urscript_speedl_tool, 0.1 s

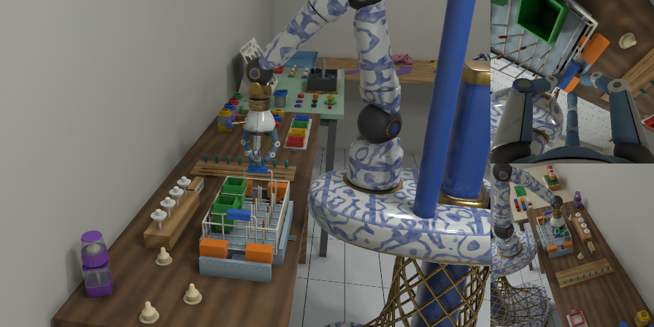R 36 522 1197, 0 100 -3, 17 3 98, 29, tips 0 -23 145, 19 11 145, -19 11 145. Base. Camera 686, 0 41 91, 100 1 0

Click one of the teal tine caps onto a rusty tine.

speedl(in_tool([-0.029, 0.162, -0.079, -0.13, 0.01, 0.00]), a=5)
rq_move(218)
set_thumb([0.000, 0.000, 0.000])
set_index([-0.009, -0.006, 0.000])
set_middle([0.009, -0.006, 0.000])
set_base([0.000, 0.000, 0.00])
